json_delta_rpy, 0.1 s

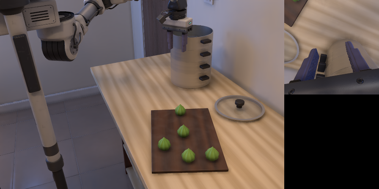R 686 -61 228, 0 0 -100, -44 90 0, 52. Base. Camera 94 -1033 644, 35 80 -48, 90 -43 -6

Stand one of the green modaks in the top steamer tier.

{"arm": {"position": {"x": -8.1, "y": -15.7, "z": -16.0}}}
